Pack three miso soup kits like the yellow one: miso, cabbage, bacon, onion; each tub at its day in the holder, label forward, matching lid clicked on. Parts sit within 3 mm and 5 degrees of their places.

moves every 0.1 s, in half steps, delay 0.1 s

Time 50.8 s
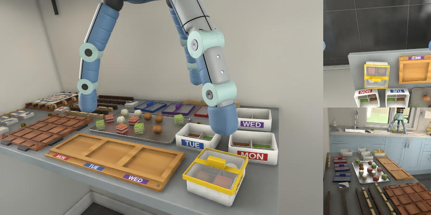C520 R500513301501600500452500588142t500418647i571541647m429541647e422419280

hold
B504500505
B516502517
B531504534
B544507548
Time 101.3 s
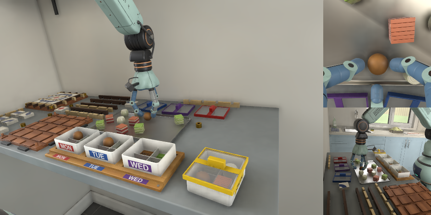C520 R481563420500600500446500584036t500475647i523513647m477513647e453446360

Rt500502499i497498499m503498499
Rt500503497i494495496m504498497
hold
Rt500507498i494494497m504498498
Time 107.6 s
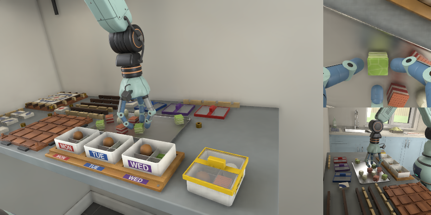C520 R476563398500600500419500558040t500473647i524514646m476514647e451434348

Rt500501500i501500500m505497500
Rt500504498i497497498m501499499
Rt500507497i493494497m504498498
Rt500508497i492494497m504498497
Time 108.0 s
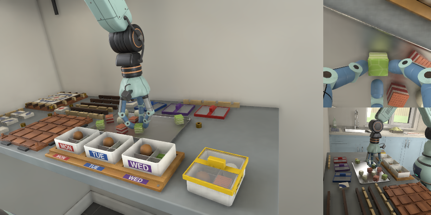C520 R476563398500600500419500558027t500479648i521513647m484509647e451434348

hold
Ri494493497m502499499
hold
hold
R490474498500502500500
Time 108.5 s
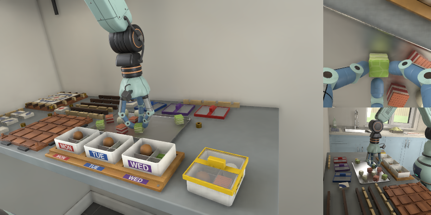C520 R476563398500600500419500558022t500481647i519514647m488507644e451434348

R478446492500506500500
R447434479500516500500
R417438467498524501500
R399450461498530501500
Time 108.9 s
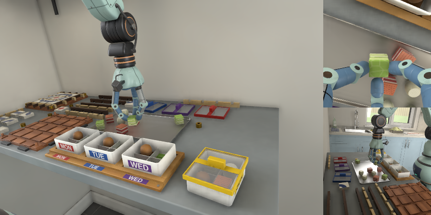C520 R470554395500600501422500563022t500481647i519514647m488507644e445428341

R394470457500530500500
R403498460500526500500
R424522469498524501500
R455542482498518501500
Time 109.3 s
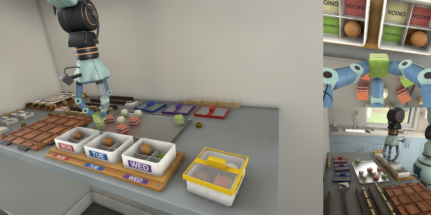C520 R448547386501600501438500578022t500481647i519514647m488507644e435420330

R477550490498512501500i494491497
R492534496500506503500
hold
R499500498
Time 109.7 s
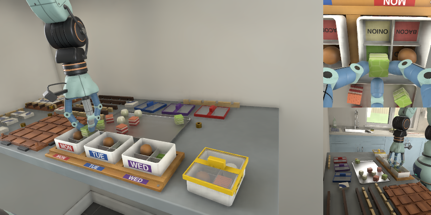C520 R441556384500600500446500584022t500481647i519514647m488507644e434422335

R499500498500500500500
R500500500
hold
R500500500500502500500
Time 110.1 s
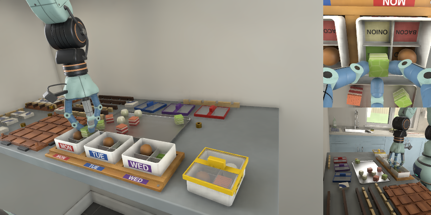C520 R441556384500600500446500584022t500481647i519513647m488507644e434422335

R502502499t500504498i496494497
Rt500501499i498498499
Rt500499500i501501500m499501500
Rt500497500i503502500m497502500
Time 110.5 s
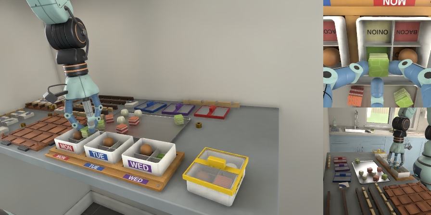C520 R441556384500600500446500584023t500480647i519514647m488507644e434422336

Rt500495500i505502500m495503500
Rt500491500i508502500m490505502
Rt500494500i504500500m491505502
Ri501499500m492504502
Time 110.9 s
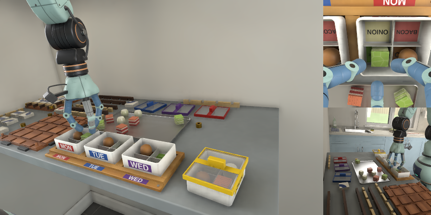C520 R441556384500600500446500584037t500473647i525516647m482511645e434422336

hold
hold
R492496491498500478500
R486492483500500459500m499501500
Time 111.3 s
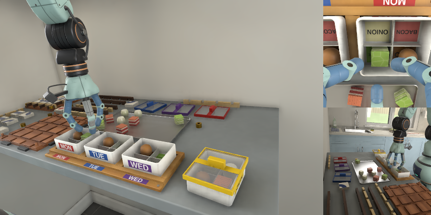C520 R442556383502600500447501585041t500471647i525515647m476513646e434422335

R481494482504500453500
R483498485503500456500
R492500493501500473500
hold
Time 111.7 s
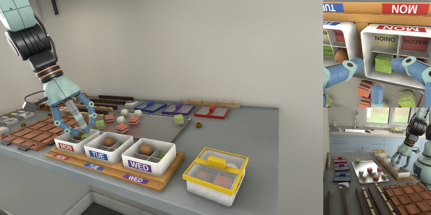C520 R438555380533594501449517584042t500471647i525515647m475514646e426421336

hold
hold
R499508498
R499514498
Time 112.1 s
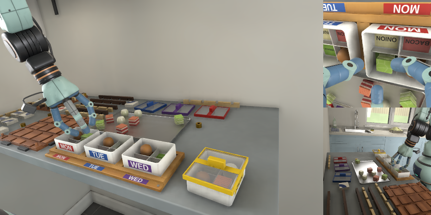C520 R439555380534594501450517585042t500471647i525515647m475514646e426421337

R500510500
R500506500
R503502500
R504500502
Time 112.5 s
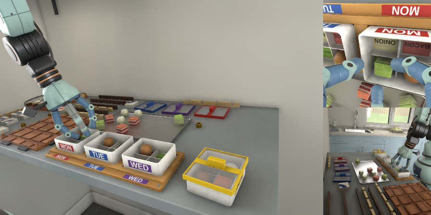C520 R439557379534594501450517585042t500471647i525515647m475514646e425422339

R505500503
R506500501
hold
R502498499
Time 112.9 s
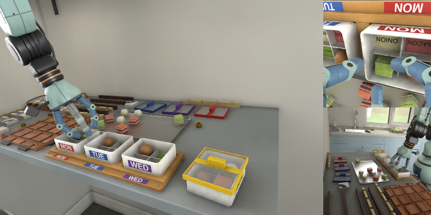C520 R440557380534594501450517585042t500471647i525515647m475514646e426422339

R500490500
R500484500500500503500
R501490502499500518500
R503498500499500537500
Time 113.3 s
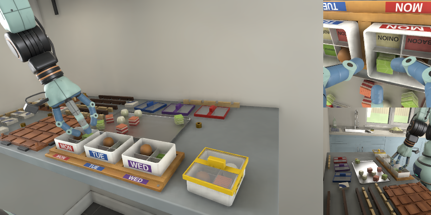C520 R440555380532595501449516585042t500471647i525515647m475514646e426421336

R506502501498502545500
R505502503500502544500
R501500504500500528500
R500500503500498510500
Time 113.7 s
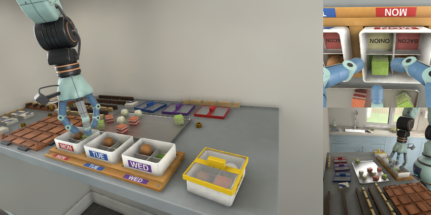C520 R440555380502600500448501585042t500471647i525515647m475514646e433420333

hold
hold
R499492518500494500500
R501484543500482500500
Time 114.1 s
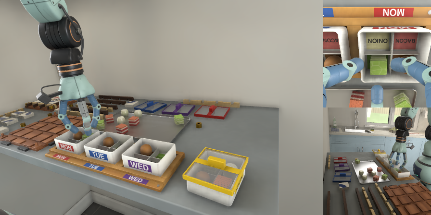C520 R440555381500600500446500584042t500471647i525515647m475514646e433421333

R501492568500462500500
R502504586500444500500
R503512596500436500500
R501514594501436502500
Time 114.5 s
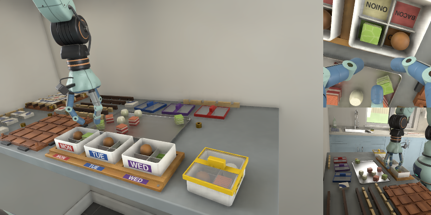C520 R440554396500600500422500563042t500471647i525515647m475514646e434424340

R502516576501448502500
R500516554500464500500
R500510528502482499500
hold
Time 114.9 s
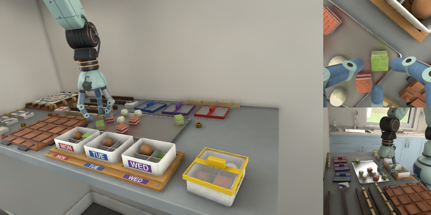C520 R440557411500600499406500533042t500471647i525515647m475514646e434432352

R500500500
hold
R500502500
R495512504
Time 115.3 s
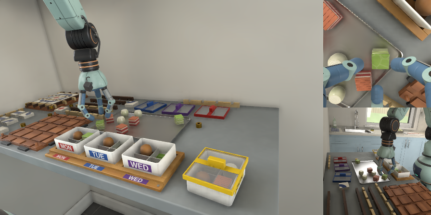C520 R440557412500600500406500533042t500471647i525515647m475514646e434432352

R492524506
R494526505
R497522503
R499514498
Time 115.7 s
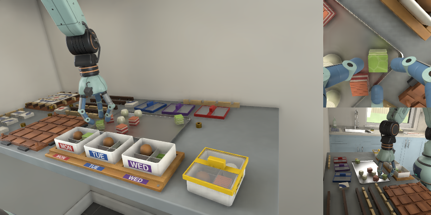C520 R439562413500600500406500533042t500471647i525515647m475514646e434434355

R500504500
hold
Rt500507499i494496499m504497500
R500500500t500513499i489493499m510494500
hold
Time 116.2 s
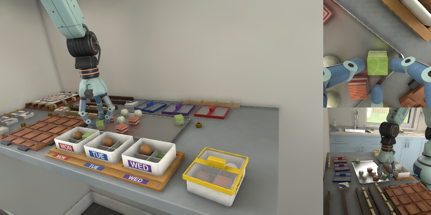C520 R439563413500600500406500533036t500475647i522513647m477513646e434435356

Rt500501499i498498499m502499499
Rt500501498i496496497m501500498
hold
Rt500507498i493494497m504498498
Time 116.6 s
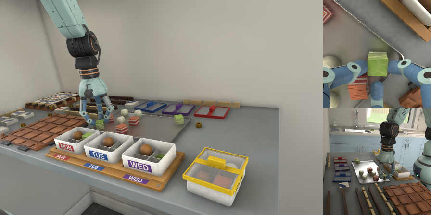C520 R439563413500600500406500533027t500477646i519512646m483510645e434435356

Ri495494498m504498499
hold
R502496499
R505478493500502500500
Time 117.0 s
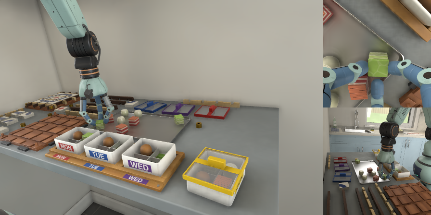C520 R439563413500600500406500533023t500479646i518513647m487508644e434435356

R512458483500506500500
R530454455500518500500
R549462424498532501500
R562470409498538501500i495492497
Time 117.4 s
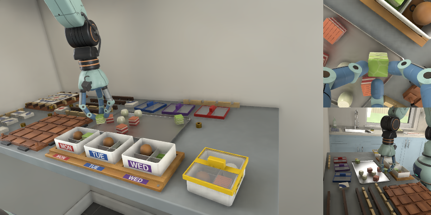C520 R444555406500600500409500542023t500479646i518513647m487508644e435430349

R568476399500540500500
R568480396500542500500
R566484400497540500500
R561494413497538500500
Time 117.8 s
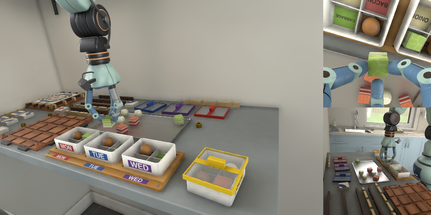C520 R459550384499600501426499568023t500479646i519512647m487508644e439422333

R550510429499532498500
R532528454499524498500
R514538479497516500500
R505526493
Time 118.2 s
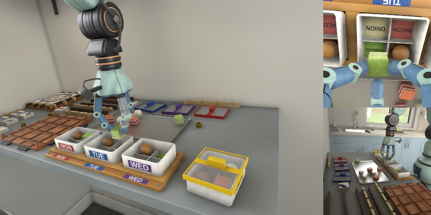C520 R468554370499600501443499582023t500479646i519512647m487508644e441420327

R502508499499502498500
hold
hold
R502502499
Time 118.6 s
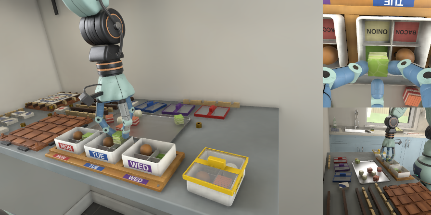C520 R468556370500600500444500583023t500479646i519512647m487508644e443421329

R504504499500502500500t500504499i496494498
Rt500501499i499498499
Rt500499500i501501500m499501500
Rt500497500i503502500m497502500
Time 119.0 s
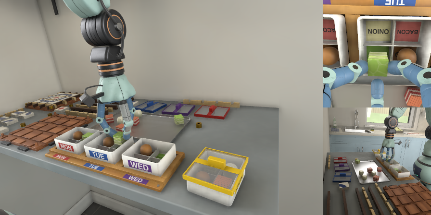C520 R469556370500600500445500584024t500478647i519513647m487508644e443421329

Rt500495500i504502500m495503500
Rt500494500i506502500m492504502
Ri504501500m492504502
Rt500498500i502500500
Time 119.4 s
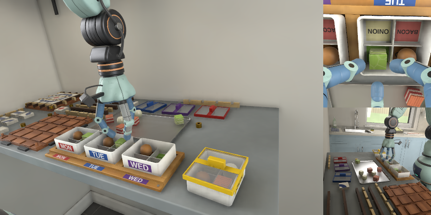C520 R469556370500600500445500584036t500472647i524515647m481511645e443421329

Rm496502501
hold
Rm498501501
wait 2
R499496498
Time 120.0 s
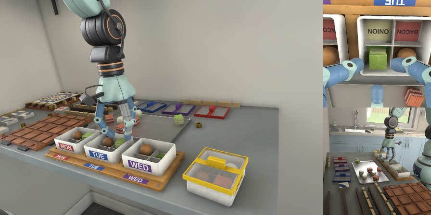C520 R469556370500600500445500584041t500471647i525515647m476514647e443421329

R499494498
hold
hold
hold
R512498498500500487500
